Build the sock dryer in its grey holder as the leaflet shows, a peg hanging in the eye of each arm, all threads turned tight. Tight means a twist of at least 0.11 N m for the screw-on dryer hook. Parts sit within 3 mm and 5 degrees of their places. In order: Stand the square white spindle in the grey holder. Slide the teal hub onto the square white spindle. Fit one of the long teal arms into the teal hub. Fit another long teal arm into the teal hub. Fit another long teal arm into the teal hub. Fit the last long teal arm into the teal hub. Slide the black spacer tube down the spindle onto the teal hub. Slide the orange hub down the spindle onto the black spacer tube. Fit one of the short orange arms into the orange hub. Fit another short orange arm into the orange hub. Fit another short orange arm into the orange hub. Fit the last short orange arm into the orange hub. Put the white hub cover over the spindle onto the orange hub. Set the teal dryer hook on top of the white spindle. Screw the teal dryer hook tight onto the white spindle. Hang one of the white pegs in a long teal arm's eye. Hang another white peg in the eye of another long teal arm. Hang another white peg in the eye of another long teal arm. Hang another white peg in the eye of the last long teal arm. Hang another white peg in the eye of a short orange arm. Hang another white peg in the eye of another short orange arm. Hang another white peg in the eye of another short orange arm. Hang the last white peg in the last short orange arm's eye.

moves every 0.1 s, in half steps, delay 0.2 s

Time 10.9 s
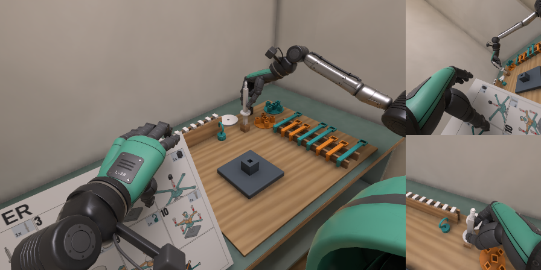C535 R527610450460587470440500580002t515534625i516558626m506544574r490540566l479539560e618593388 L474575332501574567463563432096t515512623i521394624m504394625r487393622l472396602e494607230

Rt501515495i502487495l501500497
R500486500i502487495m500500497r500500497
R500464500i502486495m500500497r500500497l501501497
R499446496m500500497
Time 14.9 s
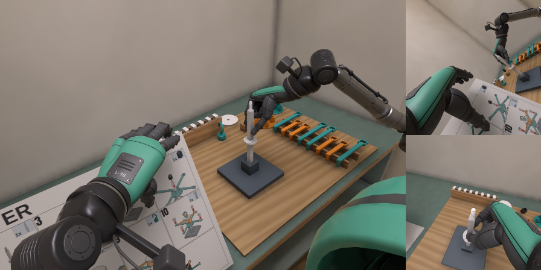C535 R522598393459587471446502584000t515536624i516557625m507545563r490543556l478542551e626605379 L474575332501574567463563432096t515512623i521394624m504394625r487393622l472396602e495607230

R500516500t503514495
R501532498
R501536498
R501526498
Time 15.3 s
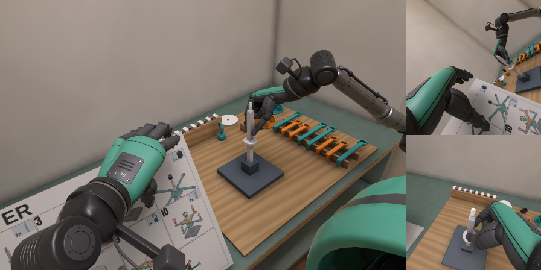C535 R522600392459587471446502584000t515536624i516558625m507545563r490543556l478542551e627606378 L474575332501574567463563432096t515512623i521394624m504394625r487393622l472396602e495607230

R500516500
R500510500
R500504500
R500502500
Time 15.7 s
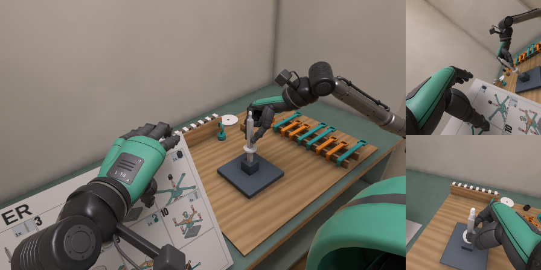C535 R522605392459587471446502584000t515536624i516558625m507545563r490543556l478542551e629607376 L474575332501574567463563432096t515512623i521394624m504394625r487393622l472396602e495607230

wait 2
R500502500t501507498i501493498
Rt499500500i500499500
Rt500499500i500501500
Rt500498500i500502500
Rt500498500i500502500
Rt500498500i499503500
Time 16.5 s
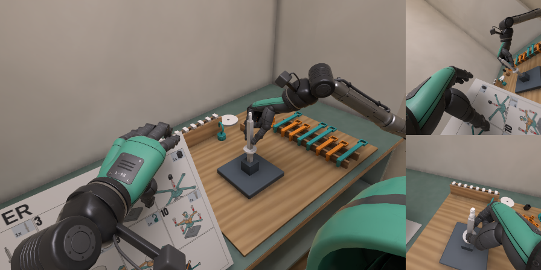C535 R522606392459587471446502584003t515534624i516559626m507545563r490543556l478542551e629607376 L474575332501574567463563432096t515512623i521394624m504394625r487393622l472396602e495607230

Rt500492500i499508500m500498503r500498504l501498502
Rm500499504l500499503
Ri500506500m500499508r500498507l501498505
Rr500500504l500499503
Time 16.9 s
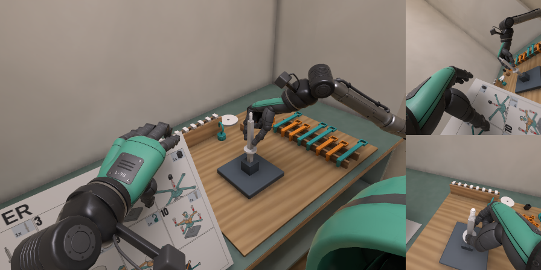C535 R522606392459587471446502584012t515528624i515566626m507544565r490542558l478541553e629607376 L474575332501574567463563432096t515512623i521394624m504394625r487393622l472396602e495607230

Rr500500504
Rm500500502r500500502l500500502
R506492502m500500502r500500502
R511478505r500500502
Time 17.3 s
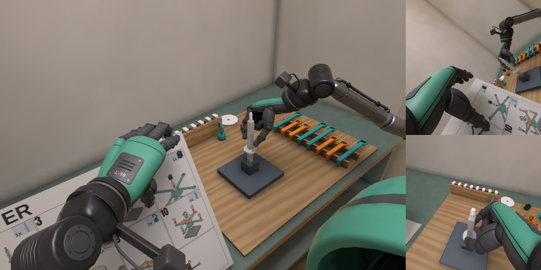C535 R522606392459587471446502584016t515525624i515568626m507543571r490541563l478540556e629607376 L474575332501574567463563432096t515512623i521394624m504394625r487393622l472396602e495607230

R515468511m499500502l500500502
R515466511r500499501
R512476508r500499501
Rm500500501l501500501
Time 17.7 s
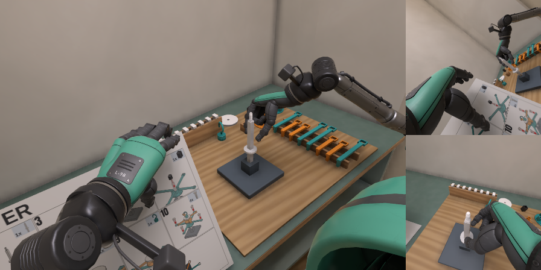C535 R525601394459587471446502584016t515525624i515568626m506543574r490541565l478540559e629605378 L474575332501574567463563432096t515512623i521394624m504394625r487393622l472396602e495607230

hold
hold
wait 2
R511492520500510500500t500495500i500505500l500499500
R520488544500522500500t500489500i500510500
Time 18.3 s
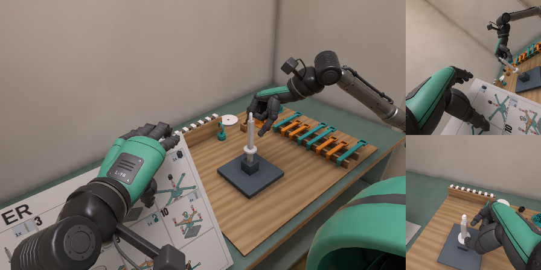C535 R525600394459587471446502584016t515525624i515568626m506543574r490540566l479540559e629605378 L474575332501574567463563432096t515512623i521394624m504394625r487393622l472396602e495607230

R533498575503536499500t500485500i500515500
R542514595503546499500t500482500i499517500
R549522605503550499500t500482500i499518500
R548524607501552498500t500486500
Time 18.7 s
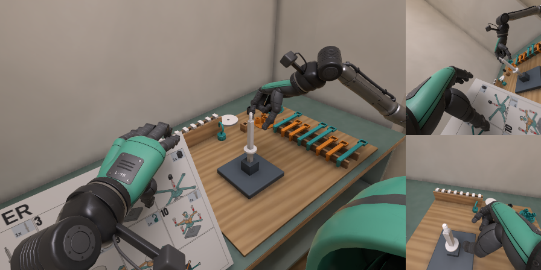C535 R531599408454587482466502594037t515511625i515583626m506543574r490540566l479539560e632604379 L474575332501574567463563432096t515512623i521394624m504394625r487393622l472396602e495607230

R546526607501552498500i500507499e510496503
R544528606503554499500e503494505
R546530607503552497500
R546532607503552497500
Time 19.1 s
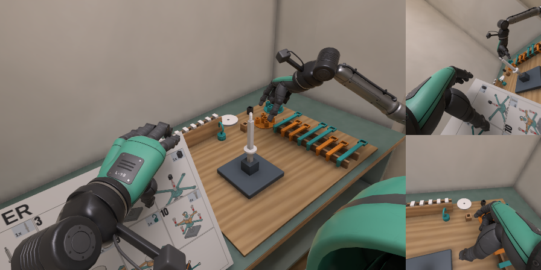C535 R540604430451587499501501600057t515497625i515596625m506543574r490540566l479539560e634603379 L474575332501574567463563432096t515512623i521394624m504394625r487393622l472396602e495607230

R544534606501550496500
R543534605501550498500
R543536604503548499500
R543538604503548499500
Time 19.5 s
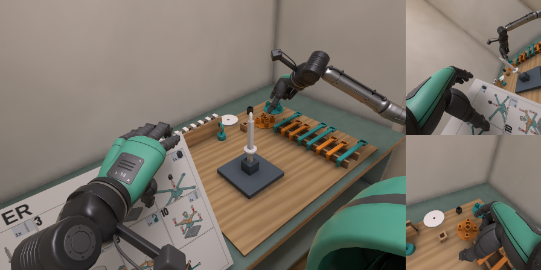C535 R551612455456588518539501592058t515497625i515596625m506543574r490540566l479539560e630603380 L474575332501574567463563432096t515512623i521394624m504394625r487393622l472396602e495607230

R541538603501548496500
R539536602501546496500e449472524
R531540583503538499500
R521540559503528499500
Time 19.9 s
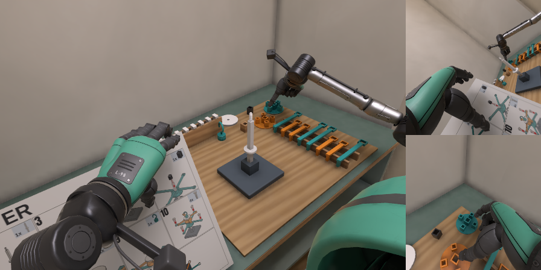C535 R559618473464589529563500578058t515497625i515596625m506543574r490540566l479539560e621599384 L474575332501574567463563432096t515512623i521394624m504394625r487393622l472396602e495607230

R509532530
R500520513
R499512502
R498506499
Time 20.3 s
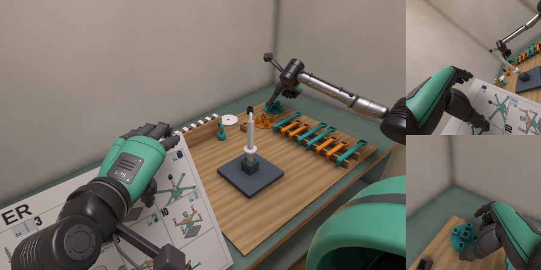C535 R562625482468589534572499569058t515497625i515596625m506543574r490540566l479539560e616597385 L474575332501574567463563432096t515512623i521394624m504394625r487393622l472396602e494607230

hold
R498502499
hold
hold
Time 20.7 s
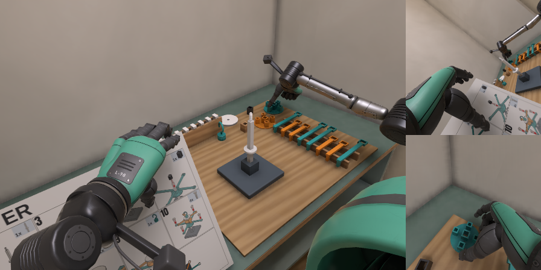C535 R562626482468589534572499570058t515497625i515596625m506543574r490540566l479539560e616597385 L474575332501574567463563432096t515512623i521394624m504394625r487393622l472396602e494607230

R500498500
R497506501499502502500
R491518503497504501500
R486528504
R490528505
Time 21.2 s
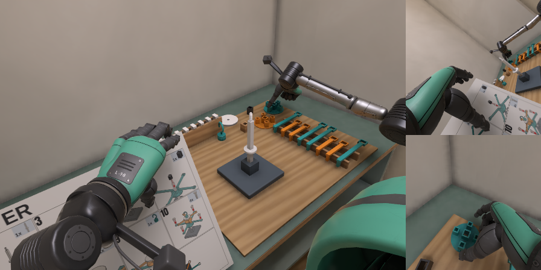C535 R561628482468589534573500569058t515497625i515596625m506543574r490540566l479539560e614597385 L474575332501574567463563432096t515512623i521394624m504394625r487393622l472396602e494607230

R495520503
hold
hold
hold
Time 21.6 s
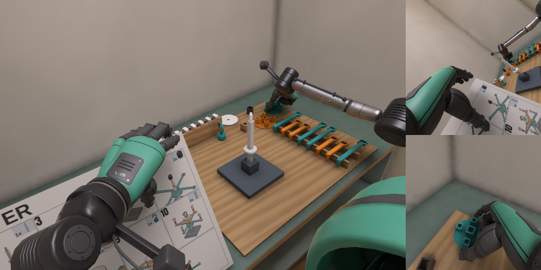C535 R559632483469589534573500568058t515497625i515596625m506543574r490540566l479539560e612597385 L474575332501574567463563432096t515512623i521394624m504394625r487393622l472396602e494607230

Rt500502500i500496500
Rt500504500i500494500
Rt500504500i500494500
Rt500504500i500494500
Rt500504500i500494500
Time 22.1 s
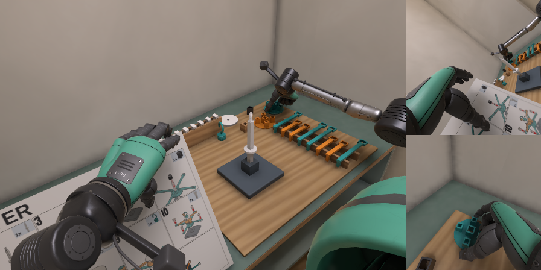C535 R559632483469589534573500568052t515500625i515591625m506543574r490540566l479539560e612597385 L474575332501574567463563432096t515512623i521394624m504394625r487393622l472396602e495607230

Rt500504500i500494500
R500500500t500504500i500494500
hold
Rt500512500i501487500m500500497r500500498l500501498
Rt501521499i502479498r500500497l501500497
R500496500t501523499i502478498m500500497l501501497
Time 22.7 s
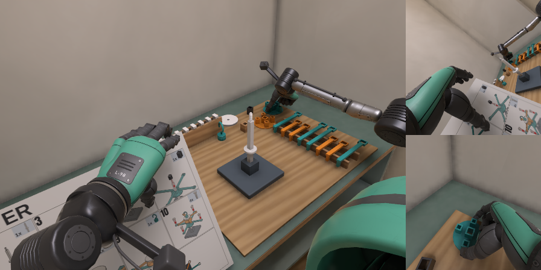C535 R559632483469589534573500568046t515503624i515585625m506543574r490540566l479539559e612597385 L474575332501574567463563432096t515512623i521394624m504394625r487393622l472396602e495607230

R500474500t501524498i502477497m500500497r500500497l501501497
R497450495500498500500m500500497r500500497
R487436467499484502500m500500497l500500498
R476436436500470500500m500500497r500500497l500500498e549516492
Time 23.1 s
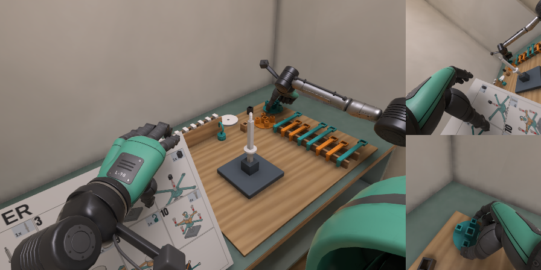C535 R559627482468589534573500569044t515505624i515584625m506543570r490540562l479540555e613596385 L474575332501574567463563432096t515512623i521394624m504394625r487393622l472396602e495607230

R468436415500458500500
R463434409500454500500m500500497r500501497l500501498
R462434406497452501500
R462432406498452499500m500500497r500501498l500501498
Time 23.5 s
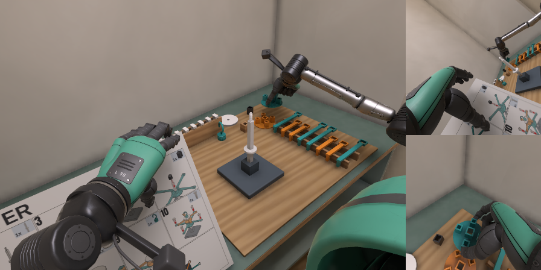C535 R553614467461588525554500584044t515505624i515584625m506543567r490540559l479540553e622600383 L474575332501574567463563432096t515512623i521394624m504394625r487393622l472396602e495607230

R461434404498452499500
R461434404500452500500e518494503
R461436404497452501500m500501499r499501499e510492507
R459434403497454501500e501490509
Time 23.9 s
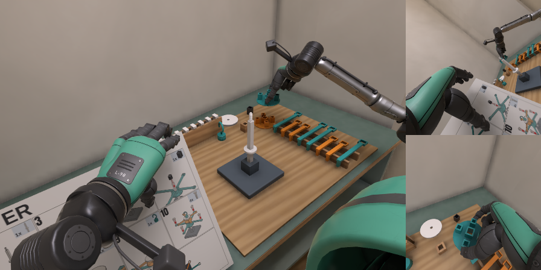C535 R545601448455589511524500597044t515505624i515584625m506543564r490541557l478541551e627600383 L474575332501574567463563432096t515512623i521394624m504394625r487393622l472396602e495607230

R457436403498454499500
R458436401500454500500
R458440401500456500500m500501500r500502499
R458440401497456501500
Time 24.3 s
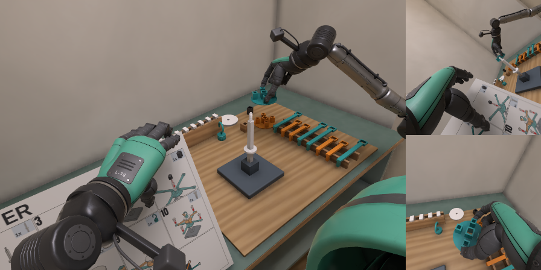C535 R537589428454589497493500600045t515505624i515584625m506544563r490542556l478541551e626598384 L474575332501574567463563432096t515512623i521394624m504394625r487393622l472396602e495607230

R456440400498456499500
R456440398498456499500
R456440398500456500500
R459448403499456502500
